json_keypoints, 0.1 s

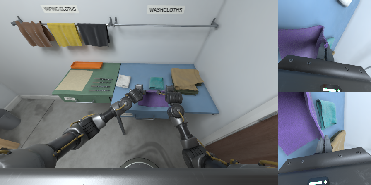R 649 -216 897, 80 -3 -59, 60 2 80, 3. L 658 -23 895, 76 -22 -61, 62 -2 78, 4. Base. Head 0 50. Camera 127 0 1504, 64 0 -77, 0 -100 0
{"right": {"points": [552.2, -212.0, 968.5, 641.7, -215.7, 888.0, 655.4, -215.3, 906.3]}, "left": {"points": [567.2, 3.8, 968.3, 665.7, -23.4, 904.2, 650.8, -22.9, 885.6]}, "base": [0.0, 0.0, 0.000], "head": [0.000, 0.878]}

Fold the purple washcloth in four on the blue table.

{"right": {"points": [527.6, -210.1, 955.5, 611.2, -215.6, 868.8, 626.3, -215.5, 886.5]}, "left": {"points": [545.5, 4.4, 954.8, 639.0, -22.5, 883.8, 625.6, -22.1, 868.9]}, "base": [-0.2, 0.0, 0.000], "head": [0.002, 0.878]}
